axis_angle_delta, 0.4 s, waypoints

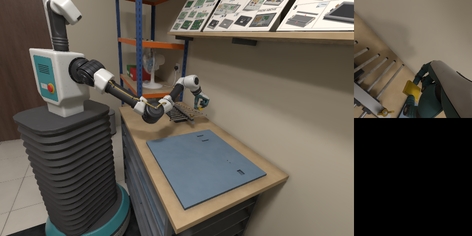R 507 -573 138, -4 -8 -100, 89 -46 0, 13, tips 18 27 107, 18 65 108, 6 45 62, -10 43 56, -22 41 51. Base. Camera -499 -869 542, 82 38 -42, 45 -89 9

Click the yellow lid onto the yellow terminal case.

position: 7.2 13.7 -0.2; rotation: -0.05 0.00 -1.00 2.6; gripper: 0.0; thumb: -0.1 0.7 -0.3; index: 0.2 -1.1 -0.6; middle: 0.0 -0.1 0.1; ring: 0.0 0.0 0.0; little: 0.0 0.0 0.0
base: 0.0 0.0 0.0
